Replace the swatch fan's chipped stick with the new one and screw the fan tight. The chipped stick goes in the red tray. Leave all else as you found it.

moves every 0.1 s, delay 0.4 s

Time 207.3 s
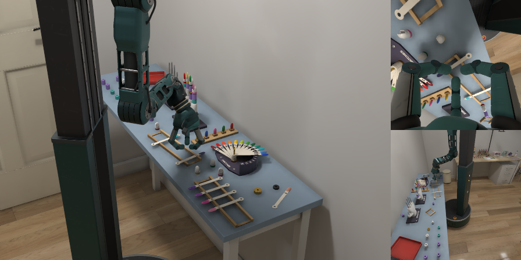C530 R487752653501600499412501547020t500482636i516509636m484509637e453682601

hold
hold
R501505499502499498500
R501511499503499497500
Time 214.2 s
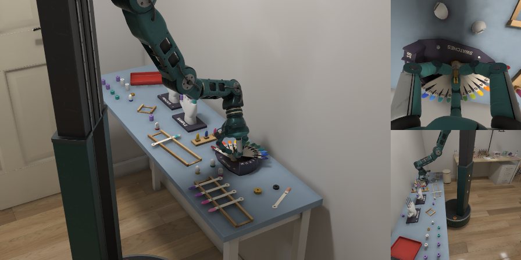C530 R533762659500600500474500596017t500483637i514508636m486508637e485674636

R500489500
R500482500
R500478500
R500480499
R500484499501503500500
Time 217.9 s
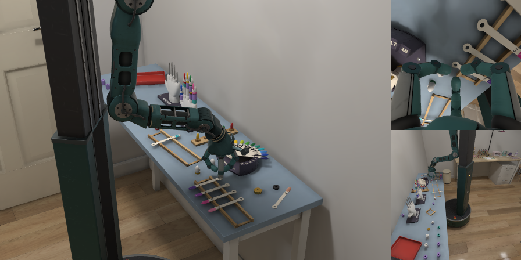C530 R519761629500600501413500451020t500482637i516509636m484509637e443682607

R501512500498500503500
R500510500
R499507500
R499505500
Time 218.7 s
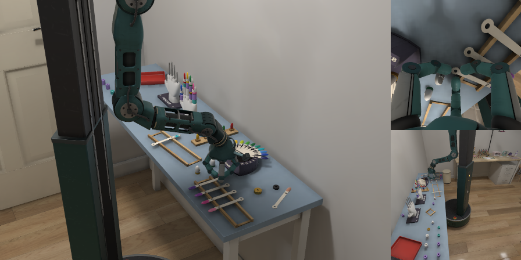C530 R519767629496600498413496451020t500482637i516509636m484509637e447682608

R493500496
R493500496
R494501497501500498500
R496501498502500496500
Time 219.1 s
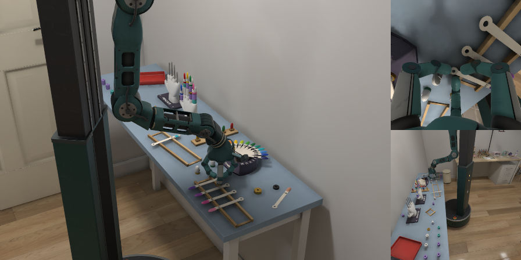C530 R518768628496600498413496451020t500482637i516509636m484509637e445682608

hold
R499500499
hold
Rt500506500i496498500m505497500
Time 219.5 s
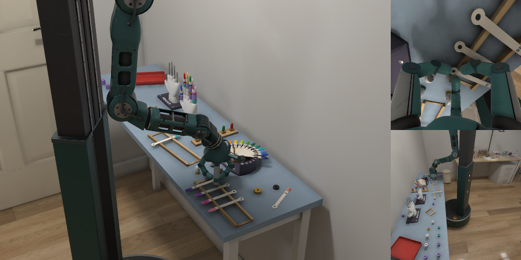C530 R515768626498600499413497451020t500482637i516509636m484509637e442682607

hold
Ri496498500
Rt500505500i496498500m505497500
Rt500505500i500500499m501500500
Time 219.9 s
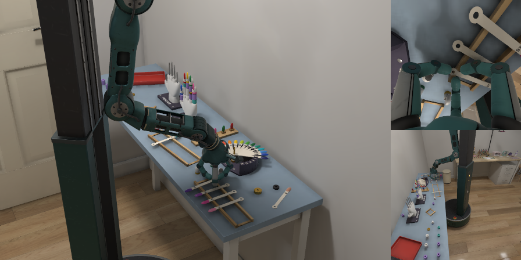C530 R514768626500600500413500451020t500482637i516509636m484509637e440681607

Rt500500498i498499498m502499498
Rt500500498
Ri498499499
hold
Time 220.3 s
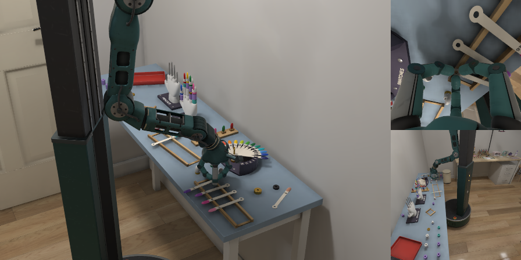C530 R514767626500600500413500451011t500488637i513507637m487507638e440681607

hold
R500493500
R500485500500499500500
R501472501499498502500
R503463503498494504500
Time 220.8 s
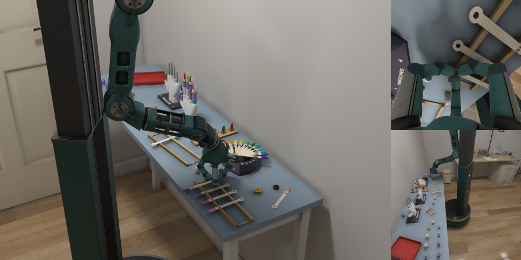C530 R514768626500600500413500451011t500488636i513508636m487507637e440681607

R507465512499478502500
R512474521501460499500
R515486525502451498500
R517495526502448499500
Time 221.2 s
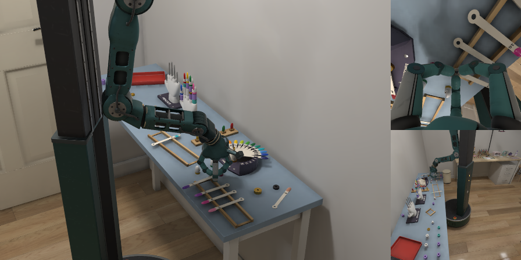C530 R515761626499600499414499450011t500488636i513508637m487507637e439681607

R517500527502447500500
R517500528502447501500
R516500528501447501500
R516500528500447501500
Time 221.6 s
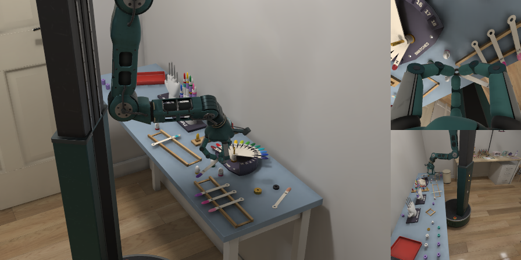C530 R518750632499600498440498420011t500488636i513508637m487507637e445682608

R516500527500448501500
R516500526501450500500
R513502522501458500500
R509504517500468501500
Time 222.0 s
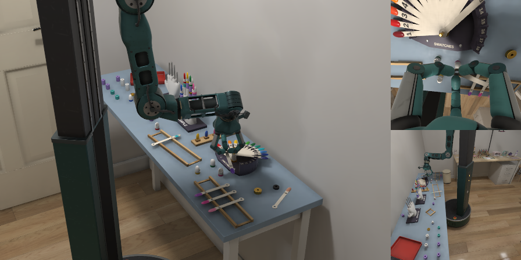C530 R525749645500600500525499403011t500488636i513508637m487507637e466682612

R505502509500482501500
hold
hold
R499500500500500500500
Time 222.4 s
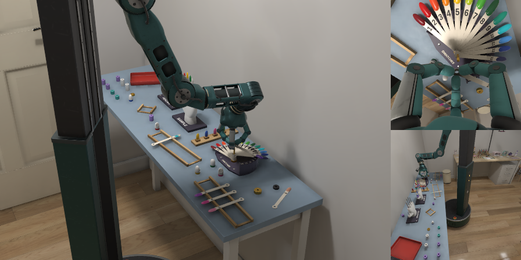C530 R532750656501600500583500444011t500488636i513508637m487507637e486677622

R500500500
R500502500
R499504500
R499505501
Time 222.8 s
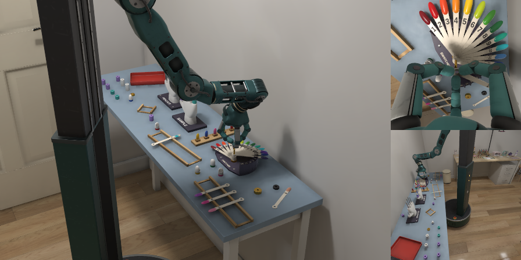C530 R533750659500600500591500458011t500488636i513508637m487507637e491674626

R499506500
R500506500
R500506500
R500507500
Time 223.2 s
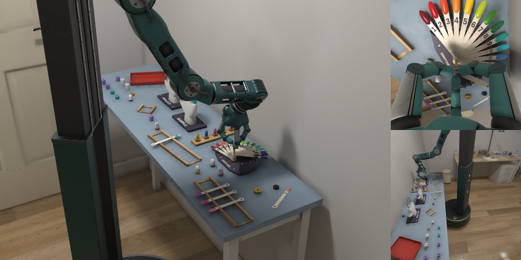C530 R532751659500600500591500459011t500488636i513508637m487507637e491674626

R500509500
R500512500
R500514500
R500512500
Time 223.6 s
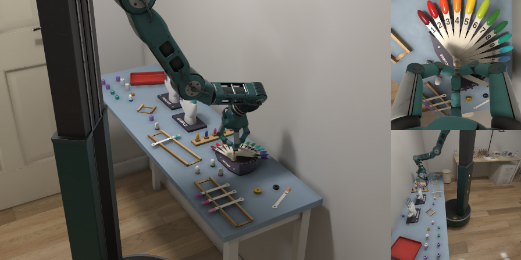C530 R532754659500600500591500459011t500488636i513508637m487507637e492674626

R500508500
R500504500t500499500i499499499
Rt500497500i500500499m500500499
Rt500495501i502501500m498501500
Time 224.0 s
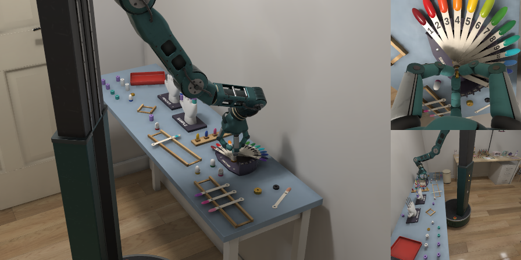C530 R532759659499600500591500459011t500488636i513508637m487507637e495672627

Rt500495501i503502500m497502500
hold
Rt500498500
hold
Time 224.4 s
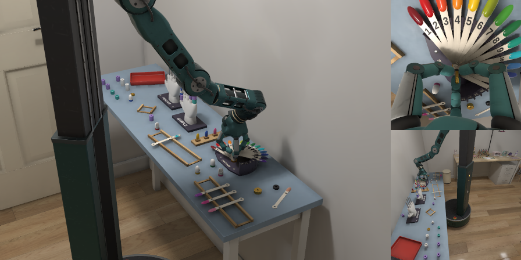C530 R532761659500600500591500459012t500487636i513508637m487507637e496671628

hold
hold
hold
R501496500
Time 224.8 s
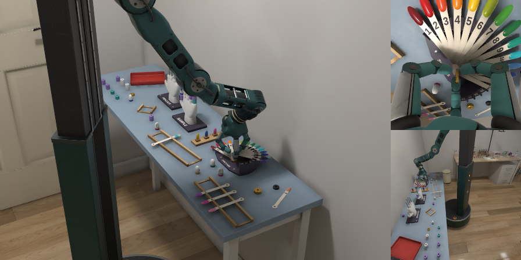C530 R532761659500600500591500459020t500482637i516509637m484509637e496671628

R501490500
R500483500
R499479500
R499480499
R499484498500502500500
R498490490500516500500
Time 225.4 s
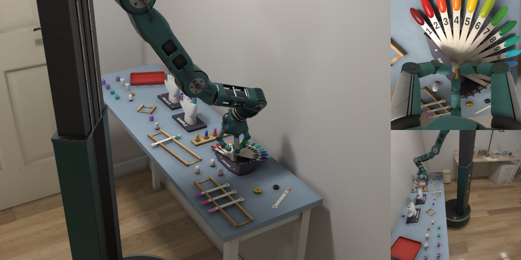C530 R533758659500600500591500459020t500482637i516509637m484509637e495672627

R496495480500532500500
R494498472500543500500
R493499469500548500500
R493500468500550500500
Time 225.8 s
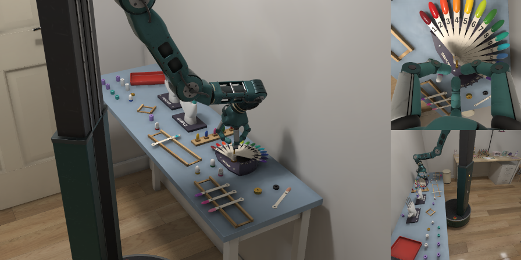C530 R532750658500600500589500455020t500482637i516509637m484509637e491674625

R493500468500551499500
R493500469500551499500
R493500469499551500500
R493501468499551500500
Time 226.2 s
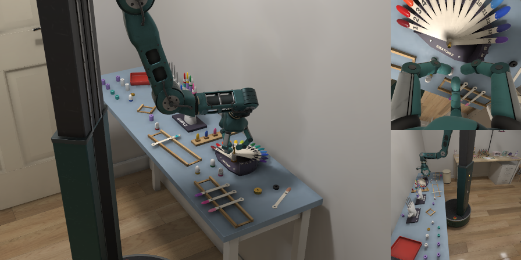C530 R530749646499600500543500410020t500482637i516509637m484509637e477680616

R493503468499550500500
R493510469499549500500
R494519472499545500500
R496527482499529499500
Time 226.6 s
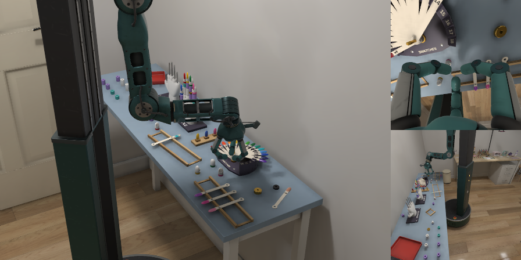C530 R527749632500600500468500405020t500482637i516509637m484509637e459683610

R499530492499512499500
R500521498
hold
hold
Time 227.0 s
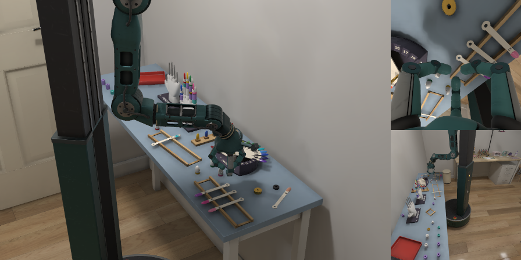C530 R525755620500600501415500447020t500482637i516509637m484509637e446682610

hold
R499505500499500502500
R499511499498500504500
R501512499498500503500
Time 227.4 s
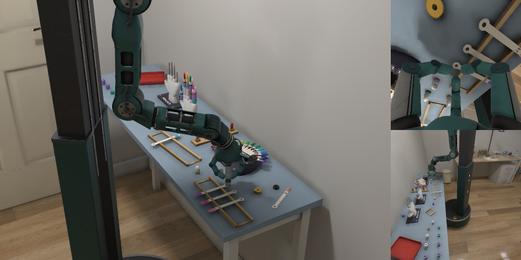C530 R525762619500600500412500452020t500482637i516509637m484509637e447683610

R501510500
R500507500
R499505500
R498502499
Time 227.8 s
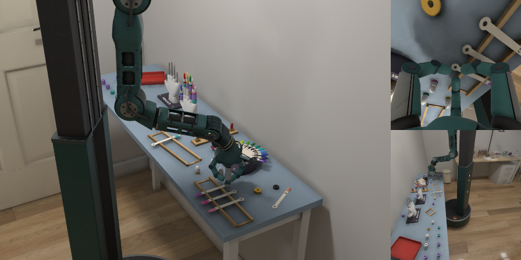C530 R525765619497600498413496452020t500482637i516509637m484509637e449683610

R496501498
R494500497
R493500497
R492500496
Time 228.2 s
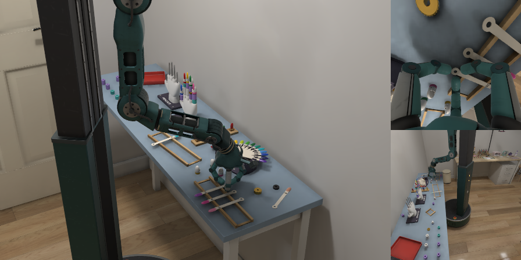C530 R525768618496600498412496452020t500482637i516509637m484509637e451683610

R492500496
R494500497501500498500
R496501498502500496500
hold
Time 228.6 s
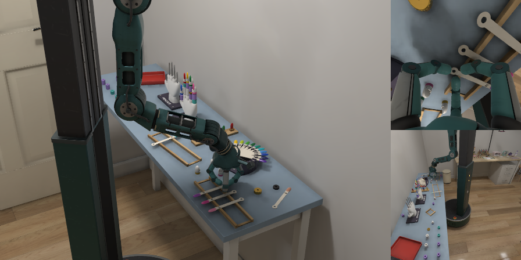C530 R522768617496600498412496452020t500482637i516509637m484509637e448683610

hold
hold
Rt500506500i496498500m504498500
hold
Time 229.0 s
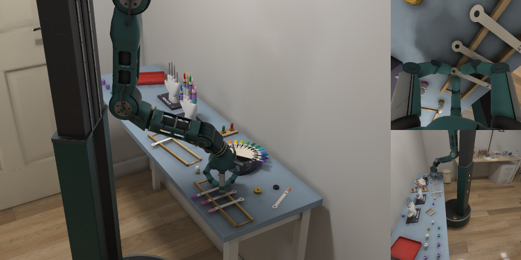C530 R520768616500600500412500452020t500482637i516509636m485509636e445682610

Ri496498500m504498500
Rt500505500i496497500m504497500
Rt500500499i499500500m501500500
Rt500500499i498499499m502499499
hold
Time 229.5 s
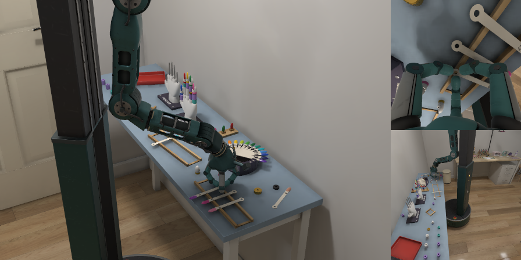C530 R520768616500600500412500452014t500486637i514508637m487508636e445682611

hold
hold
hold
R500494500
R500485500
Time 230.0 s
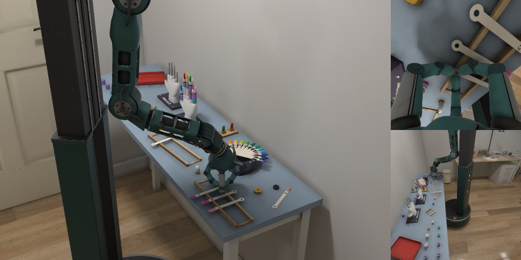C530 R520768616500600500412500452012t500487636i513507637m487507637e445682611

R500473500
R501464503500496500500
R504465514500481500500
R508473525500466501500
R512485532500456501500
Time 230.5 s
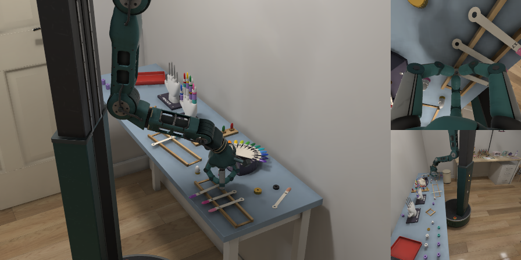C530 R520763616500600500412500452012t500487636i513507637m487507637e443682611

R513495536501452500500
R513500537501450500500
R513500537501450501500
R512500537501450501500
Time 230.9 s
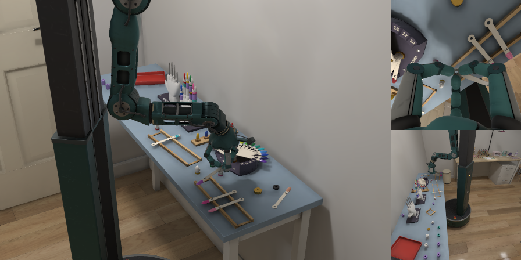C530 R522750623500600499434499425012t500487636i513507637m487507637e444682610

R512500537501450500500
R512500537501451500500
R512500536500453501500
R510502529500461501500
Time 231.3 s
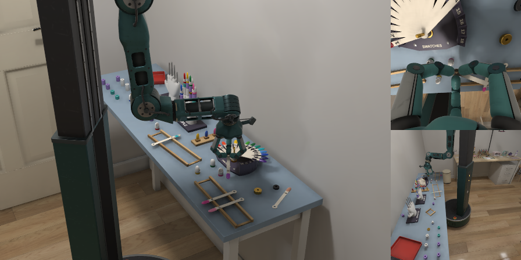C530 R527749639500600499502499400012t500487636i513507637m487507637e460683610

R507504521501472501500
R503503511501485500500
hold
hold
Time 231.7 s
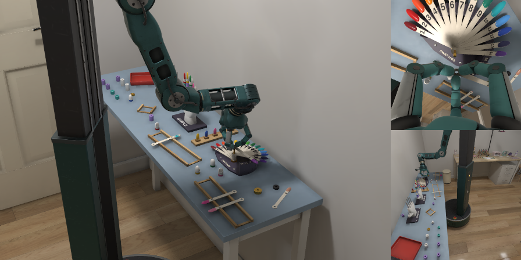C530 R532749655500600499568499426012t500487636i513507637m487507637e480679618

hold
R500502500500502500500
R500505501
R500506501500502500500
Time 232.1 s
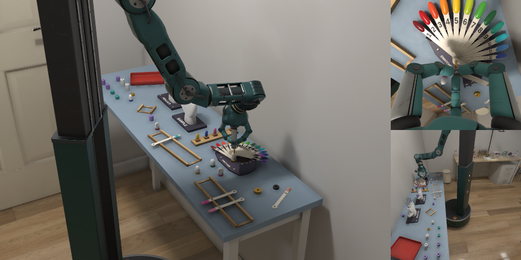C530 R533751659500600500581500441012t500487636i513507637m487507637e488676623

R500506500500501500500
R499506500
R500507500
R500508500
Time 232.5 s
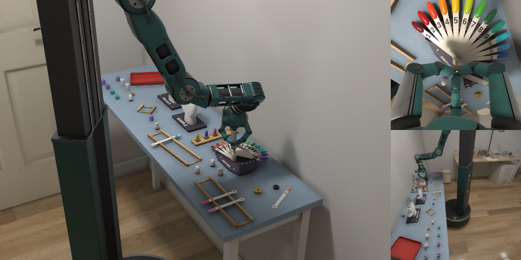C530 R533752659500600500579500439012t500487636i513507637m487507637e488676623

R500509500
R500511500
R500513500
R500510500
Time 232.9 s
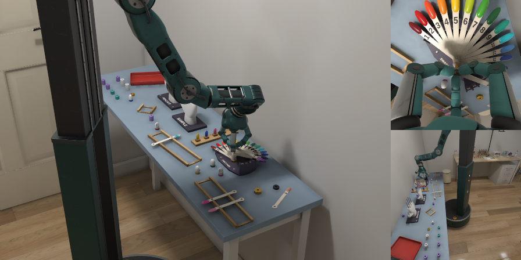C530 R532755659500600500579500439012t500487636i513507637m487507637e489676624

R500506500
Rt500499500i500500499m500500499
Rt500496500i502501499m498501499
Rt500495500i503502499m497502499
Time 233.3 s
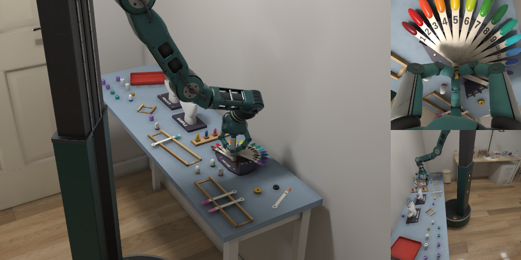C530 R532760659500600500579500439012t500487636i513507637m487507637e491674625

Rt500495500m497502500
hold
hold
hold
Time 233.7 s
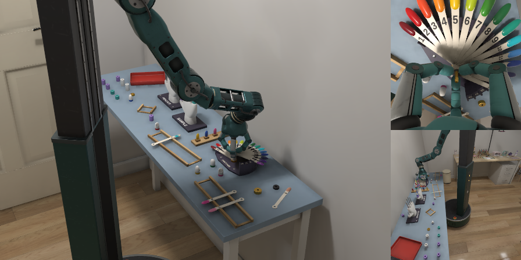C530 R532761659500600500579500439014t500485636i514508636m487508636e492674625

hold
R500495500
R500490500
R500484500
R499480499
R499481499
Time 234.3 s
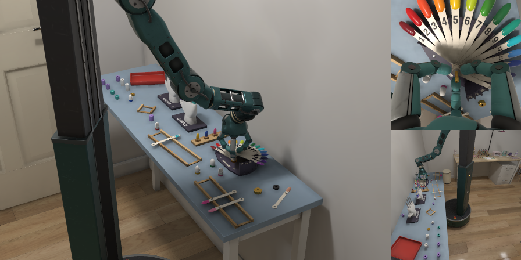C530 R532761659500600500579500439020t500482636i516509636m484509636e492674625

R500485498499497499500
R499491488496484494500
R497495477493469487500
R495498467493458482500
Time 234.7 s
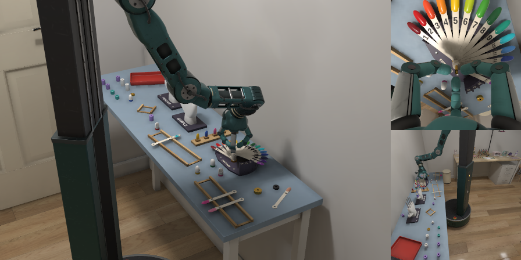C530 R533755659500600500579500439020t500481636i516509636m484509636e489676624

R495499461495452481500
R496500459498450485500
R497500460499450491500
R498500461498451499500
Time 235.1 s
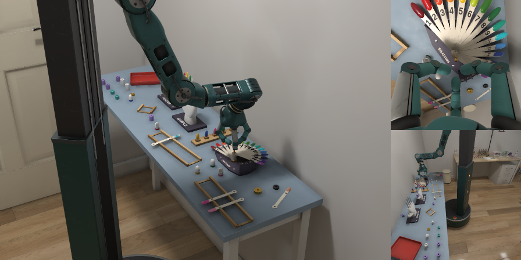C530 R532750654511599497591489459020t500481636i516509636m484509636e483678622

R500501461495451506500
R500501461492450508500
R500501461489449508500
R499508462487450506500
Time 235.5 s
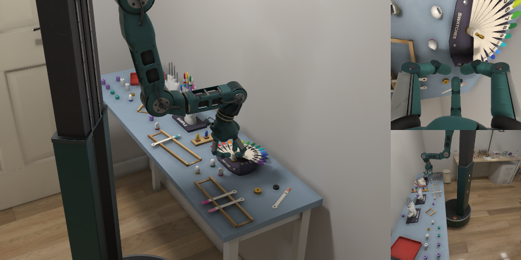C530 R531749637531594511590467529020t500481636i516509636m484509636e468682614

R499517464487453504500
R499525475488467502500
R500530489490485501500
R501523498493496500500
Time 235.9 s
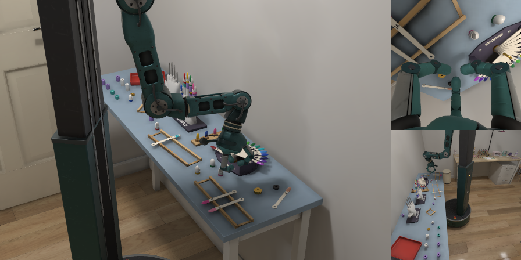C530 R531749623513597519555478581020t500481636i516509636m484509636e469682612

R501510501
hold
hold
hold
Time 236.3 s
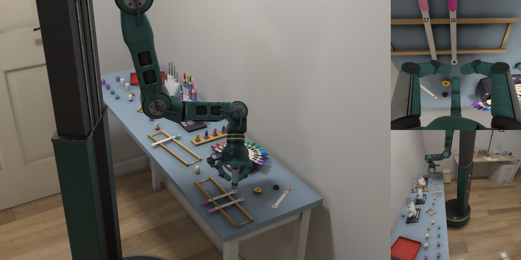C530 R530759609499600503501497600020t500481636i516509636m484509636e469682613

hold
R501506499499500502500
R502511499498500504500
R502512499
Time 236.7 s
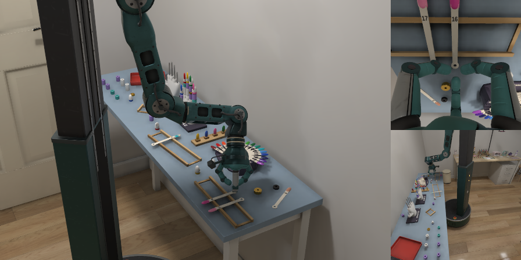C530 R530762609500600500501500600020t500481636i516509636m484509636e470682613

R501510500
R500507500
R499504500
R498502499
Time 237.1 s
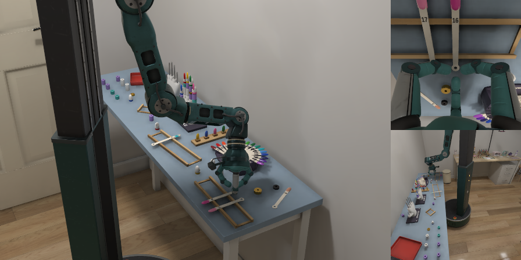C530 R530764609497600499501501600020t500481636i516509636m484509636e473681614

R496501498
R494500497
R493500496
R492500495
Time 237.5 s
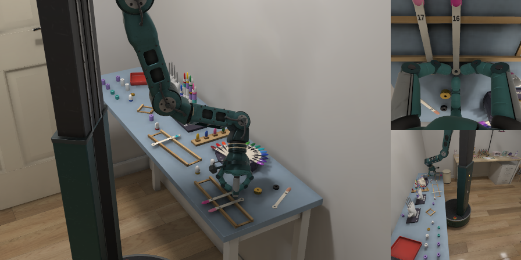C530 R530767609496600498501502600020t500481636i516509636m484509636e475681614

R492500496
R495500497501500498500
R497501498502500496500
R498501499
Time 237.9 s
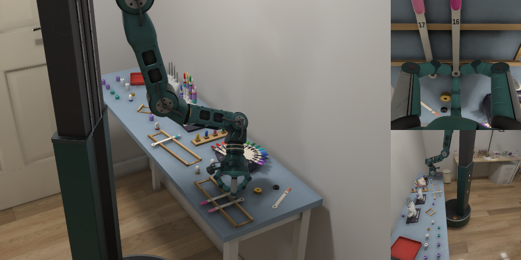C530 R528768608496600498501502600020t500481636i516509636m484509636e472682613

hold
hold
Rt500503500i498499500m502499500
Rt500505500i496498500m504498500
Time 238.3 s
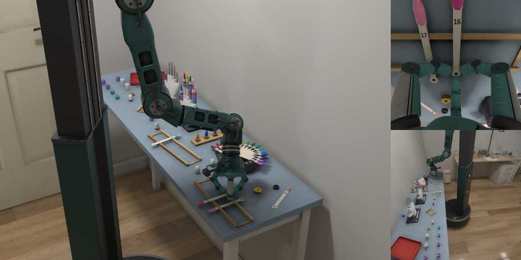C530 R526768606499600500501500600020t500481636i516509636m484509636e468682612

hold
Rt500504500i496498500m504498500
Rt500504500i496498500m504498500
Rt500500499i499499499m501499499
